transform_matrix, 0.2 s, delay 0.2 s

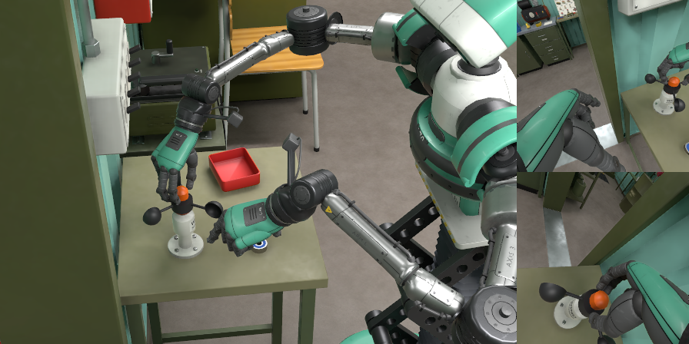R 586 -109 160, -1 -1 -100, 68 74 -2, 37, tips 15 20 124, 24 73 125, 6 73 126, -9 40 61, -21 39 55. L 483 150 256, -1 -41 -91, -100 0 1, 72, tips 15 12 123, 15 -106 124, 6 -44 74, -10 -40 67, -21 -39 60. Base. Camera 588 1137 1176, -10 -78 -62, -99 14 0
right matrix: -0.735 0.677 -0.009 0.586 0.678 0.735 -0.012 -0.109 -0.001 -0.015 -1.000 0.160; gripper: 0.037; thumb: 0.015 0.020 0.124; index: 0.024 0.073 0.125; middle: 0.006 0.073 0.126; ring: -0.009 0.040 0.061; little: -0.021 0.039 0.055
left matrix: 0.005 -1.000 -0.012 0.483 -0.910 0.001 -0.415 0.150 0.415 0.013 -0.910 0.256; gripper: 0.072; thumb: 0.015 0.012 0.123; index: 0.015 -0.106 0.124; middle: 0.006 -0.044 0.074; ring: -0.010 -0.040 0.067; little: -0.021 -0.039 0.060
base: 0.000 0.000 0.000

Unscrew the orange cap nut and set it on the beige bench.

right matrix: -0.037 0.999 -0.013 0.587 0.999 0.037 -0.009 -0.108 -0.008 -0.014 -1.000 0.161; thumb: 0.015 0.020 0.125; middle: 0.006 0.074 0.126; ring: -0.009 0.040 0.063; little: -0.022 0.039 0.058
left matrix: 0.005 -1.000 -0.012 0.483 -0.910 0.000 -0.415 0.151 0.415 0.013 -0.910 0.256; ring: -0.010 -0.040 0.066
